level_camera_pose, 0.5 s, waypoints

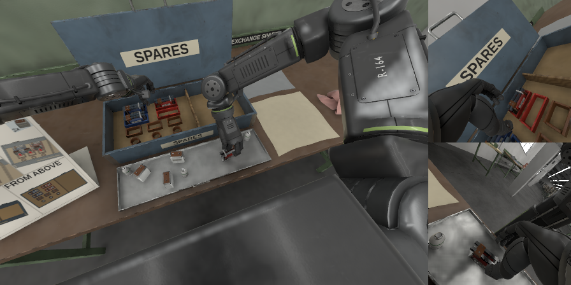R 58 464 279, -3 100 4, 47 5 -88, 44, tips 13 11 105, 20 67 106, 6 68 105, -9 34 56, -18 33 50. L -233 405 443, 1 99 17, -7 17 -98, 39, tips 13 -14 104, 20 -65 106, 5 -65 106, -8 -33 55, -18 -33 50. Base. Head -20 58. Camera 544, 0 85 53, 100 0 0
R514616320497600504547505412044t500500500i500500500m500500500r500500500l500500500 L442601361501599517493517402039t500500500i500500500m500500500r500500500l500500500 B500500500 E500500

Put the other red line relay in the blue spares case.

R515619319497600504548505412045 L439596341505600508442509419039r500500499
